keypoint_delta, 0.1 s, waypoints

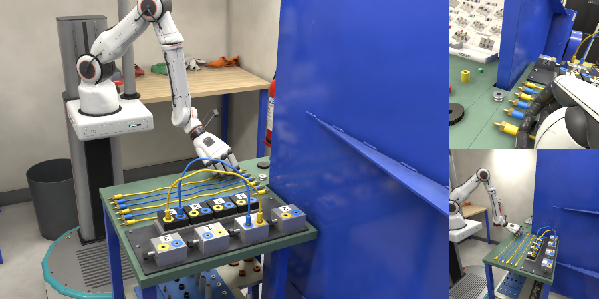R 49 787 1521, 46 89 4, 43 -18 -89, 0, tips 26 54 155, 27 75 157, 9 61 105, -14 57 94, -30 55 85. Base. Camera 787, 1 41 91, 100 -2 0

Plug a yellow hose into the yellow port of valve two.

R500501501498501503502499495t500509496i502490494m500500498r500501498l501501498 B500500500
